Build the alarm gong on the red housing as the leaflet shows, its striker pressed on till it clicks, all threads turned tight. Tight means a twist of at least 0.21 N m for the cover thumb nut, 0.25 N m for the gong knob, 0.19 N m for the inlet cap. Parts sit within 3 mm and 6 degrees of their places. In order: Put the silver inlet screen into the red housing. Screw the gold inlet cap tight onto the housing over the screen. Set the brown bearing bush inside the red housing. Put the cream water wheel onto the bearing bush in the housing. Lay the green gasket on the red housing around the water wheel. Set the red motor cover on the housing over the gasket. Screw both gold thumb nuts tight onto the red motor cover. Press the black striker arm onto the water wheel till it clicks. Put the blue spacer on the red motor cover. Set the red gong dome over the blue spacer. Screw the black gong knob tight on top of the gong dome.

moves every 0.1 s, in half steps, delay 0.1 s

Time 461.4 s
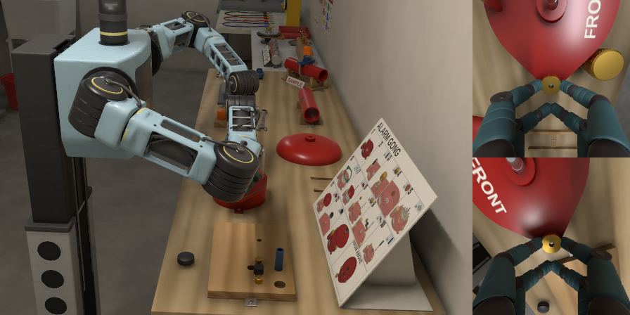C524 R504664561500600499589500454019t518483630i519518631m481505626r481495626e498614485 L507664616500600500401500513019t518517630i519482631m481495626r481505626e467586676

R486498515502630499500t500528486 L518498484500630500500
R492498509502582499500 L511496486500582500500
R494498502
hold
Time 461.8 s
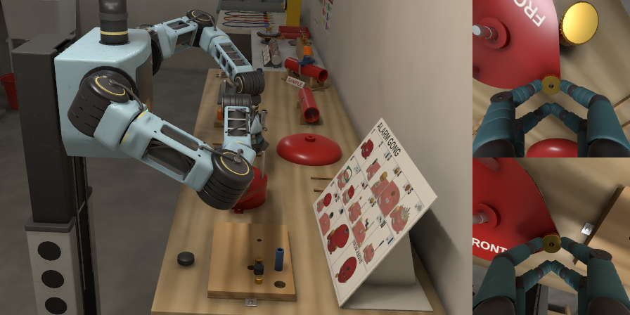C524 R502664564500600500533500406019t518483630i519518631m481505626r481495626e496620488 L511664614500600500437500577019t519517630i519482631m481495626r481505626e470584674

hold
hold
R497498497500500500500 L497498497500500500500
hold
hold
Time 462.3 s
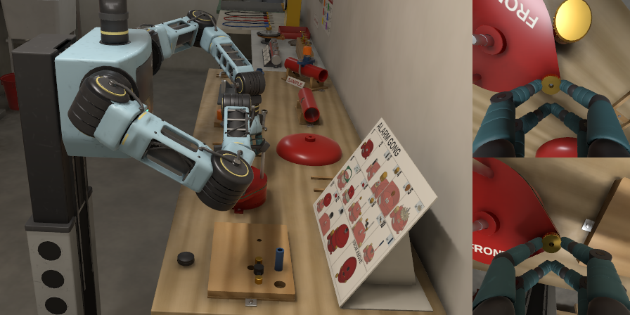C524 R502664564500600500528500404019t518483630i519518631m481505626r481495626e496621488 L511664614500600500442500581019t519517630i519482631m481495626r481505626e471584674

Lt500473487i500540474
L497498497500500500500
hold
Rm500476483r500524483 Lm500523484r500477484
Rm500477483r500523483 Lm500522484r500478484
Rt500525488i500462476m500479485r500521484 Lt500475489i500537478m500520486r500480486
Rt500512496i500481492m500492494r500508494 Lt500488496i500518493m500508495r500492495
Rt500499500i500501500m500504500r500496500 Lt500501500i500499500m500496500r500504500
Rt500498500i500503500m500506501r500494501 Lt500502500i500497500m500494500r500506500
Rt500496500i500504500m500508501r500492501 Lt500504500i500496500m500492501r500508501
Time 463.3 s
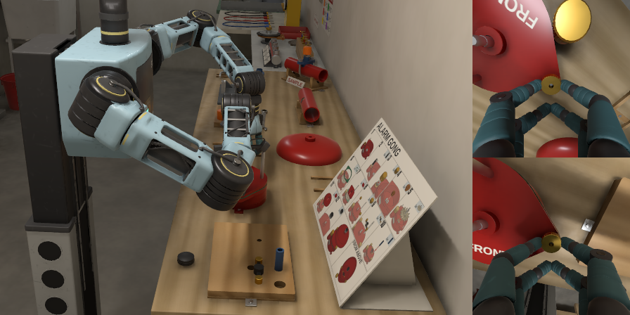C524 R502664564500600500528500404023t518481631i519520631m481507626r481493626e496620488 L511664614500600500442500582022t519519631i519480631m481493626r481507626e470584674

Rt500494500i500506500m500513503r500486503 Lt500506500i500494500m500487503r500513503
Rt500493500m500513504r500486504 Lt500507500m500487504r500514504
Rt500497500i500502500m500511503r500489503 Lt500503500i500498500m500489503r500512503
R499500498500498500500m500507502r500493502 L498498501500498500500m500493502r500507502
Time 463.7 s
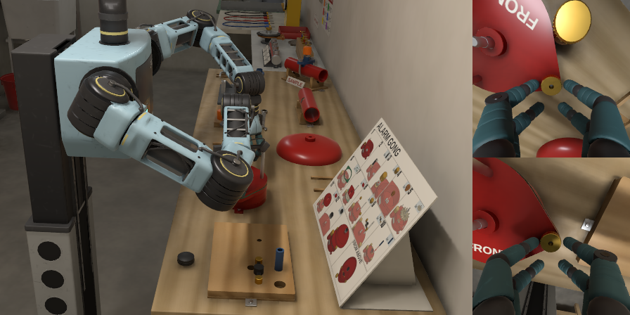C524 R502664564500600500528500404035t518474631i519525631m481520629r481479629e496620488 L511664614500600500442500582035t519526631i519475631m481480629r481520629e470584674

R502500493500464500500t500501500m500504501 L494498502500462500500r500504501
R504500486500416500500r500498501 L489498505500416500500m500498501r500502501
R509498483500374500500 L483498507500376500500
R515498481500352500500m500501501 L480498508500356500500
